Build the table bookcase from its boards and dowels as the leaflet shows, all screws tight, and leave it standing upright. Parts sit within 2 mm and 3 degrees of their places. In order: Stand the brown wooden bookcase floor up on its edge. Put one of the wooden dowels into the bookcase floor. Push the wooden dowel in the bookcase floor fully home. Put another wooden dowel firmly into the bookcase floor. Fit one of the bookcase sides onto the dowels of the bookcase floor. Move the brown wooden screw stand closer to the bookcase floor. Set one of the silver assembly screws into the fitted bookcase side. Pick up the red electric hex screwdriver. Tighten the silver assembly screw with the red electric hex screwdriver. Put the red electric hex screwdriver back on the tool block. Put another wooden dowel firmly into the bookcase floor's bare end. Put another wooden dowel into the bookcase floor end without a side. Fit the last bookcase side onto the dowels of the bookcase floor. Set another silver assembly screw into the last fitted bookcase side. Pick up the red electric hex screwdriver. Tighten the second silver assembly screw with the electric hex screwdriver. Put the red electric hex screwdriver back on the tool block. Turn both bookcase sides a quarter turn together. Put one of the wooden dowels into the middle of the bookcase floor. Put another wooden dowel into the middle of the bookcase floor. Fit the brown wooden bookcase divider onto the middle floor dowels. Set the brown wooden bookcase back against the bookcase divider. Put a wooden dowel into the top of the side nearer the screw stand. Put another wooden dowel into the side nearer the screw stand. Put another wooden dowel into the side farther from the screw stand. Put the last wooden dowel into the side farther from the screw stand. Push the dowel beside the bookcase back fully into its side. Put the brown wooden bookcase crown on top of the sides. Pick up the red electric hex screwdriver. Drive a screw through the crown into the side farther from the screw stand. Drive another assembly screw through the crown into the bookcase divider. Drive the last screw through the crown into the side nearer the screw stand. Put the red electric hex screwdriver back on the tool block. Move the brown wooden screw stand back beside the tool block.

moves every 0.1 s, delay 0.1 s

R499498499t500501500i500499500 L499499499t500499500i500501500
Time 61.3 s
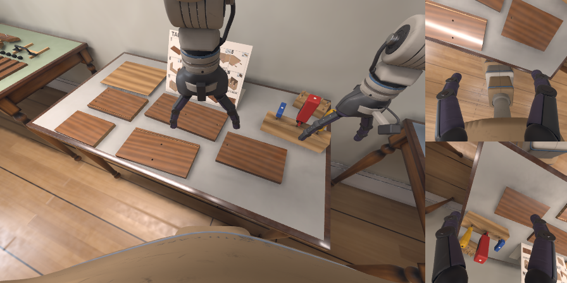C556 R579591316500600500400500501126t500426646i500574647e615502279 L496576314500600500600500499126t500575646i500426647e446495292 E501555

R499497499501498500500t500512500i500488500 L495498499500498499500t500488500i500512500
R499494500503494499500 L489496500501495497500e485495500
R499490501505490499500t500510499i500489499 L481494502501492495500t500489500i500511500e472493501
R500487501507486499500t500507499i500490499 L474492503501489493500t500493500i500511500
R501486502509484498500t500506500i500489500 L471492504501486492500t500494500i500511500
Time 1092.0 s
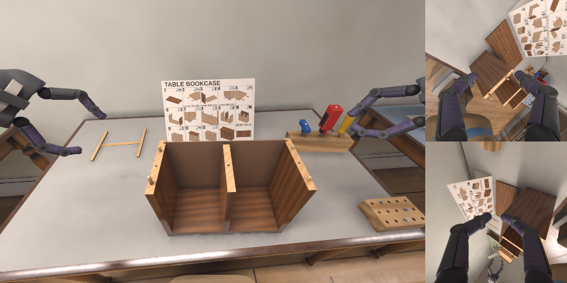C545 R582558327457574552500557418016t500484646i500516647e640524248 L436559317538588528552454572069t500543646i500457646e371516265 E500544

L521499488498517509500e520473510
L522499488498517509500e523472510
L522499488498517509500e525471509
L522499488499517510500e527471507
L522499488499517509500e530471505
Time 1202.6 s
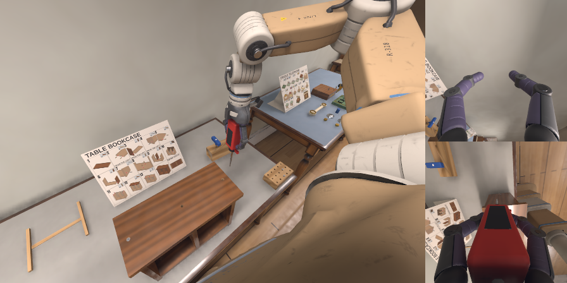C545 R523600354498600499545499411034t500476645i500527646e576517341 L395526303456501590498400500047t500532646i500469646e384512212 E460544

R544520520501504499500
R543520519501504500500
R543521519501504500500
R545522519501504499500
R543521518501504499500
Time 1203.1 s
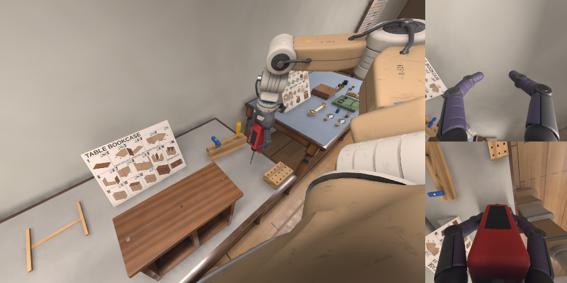C545 R546613366498600499538499408034t500476645i500527646e591529337 L395526303456501590498400500047t500532646i500469646e384512212 E460544

R544522517501505499500
R544523517501505499500e514520494
R544523517501505500500e509520496
R544523516501505500500e506515497
R544523515502505499500e502511500
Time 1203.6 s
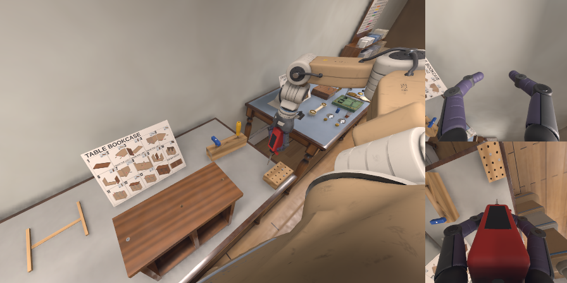C545 R570627375498600498530499405034t500476645i500527646e597539333 L395526303456501590498400500047t500532646i500469646e384512212 E460544

R543524513502505499500e498510501
R543525512501506500500e493510504
R539523508501507500500e493511506
R533521505501508499500
R521521501502506499500
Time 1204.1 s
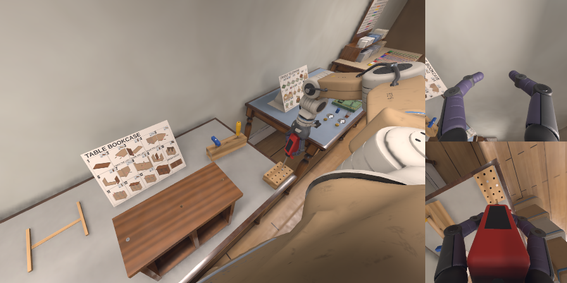C545 R593641381498600498519499402034t500476645i500527646e595545335 L395526303456501590498400500047t500532646i500469646e384512211 E460544

R511522499
R503517499501501500500
R500512499
R499504499
R499499498
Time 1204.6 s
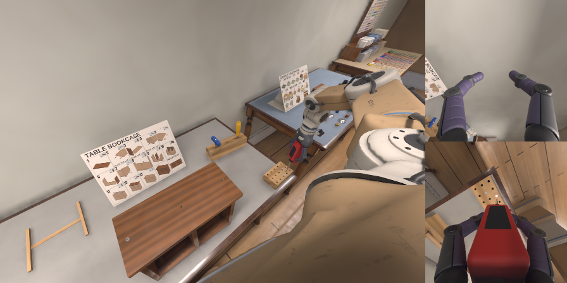C545 R597652382499600499515499401034t500476645i500527646e593549336 L395526303456501590498400500047t500532646i500469646e384512211 E460544

hold
hold
hold
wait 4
R499497497
R498496497
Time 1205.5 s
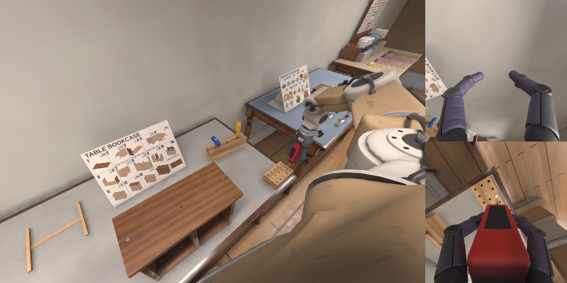C545 R597652382499600500515500401034t500476645i500527646e593549336 L395526303456501590498400500047t500532646i500469646e384512211 E460544

hold
hold
hold
R501503498
R502509499
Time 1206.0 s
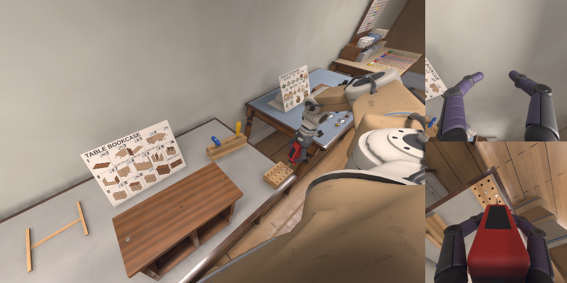C545 R597652382499600499515500401034t500476645i500527646e593549336 L395526303456501590498400500047t500532646i500469646e384512212 E460544

R502510499
R501508498
R500506498
R500504498
R500501499
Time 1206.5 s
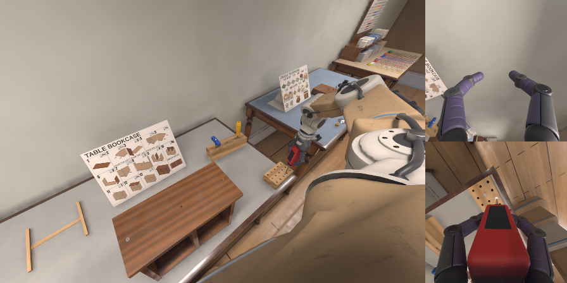C545 R598658382499600499515500401034t500476645i500527646e590553337 L395526303456501590498400500047t500532646i500469646e384512211 E460544

R500500498
R500499498
hold
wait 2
R500498498
R500499498
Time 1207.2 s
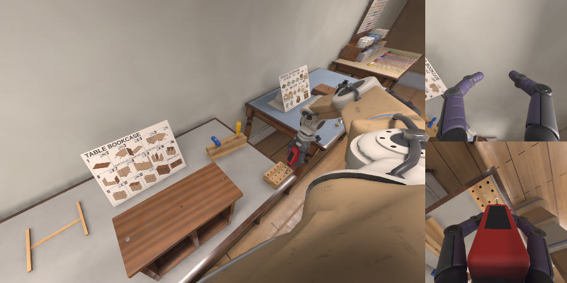C545 R598659382499600500515500401034t500476645i500527646e589554337 L395526303456501590498400500047t500532646i500469646e384512211 E460544

R499499499
R499500499
hold
hold
hold
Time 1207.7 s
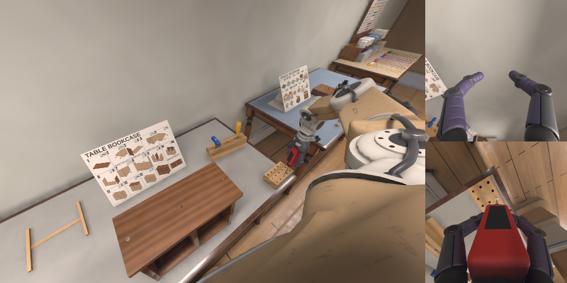C545 R598660383499600500515500401034t500476645i500527646e589554338 L395526303456501590498400500047t500532646i500469646e384512212 E460544

R500498498
hold
hold
R500495498
R500492498
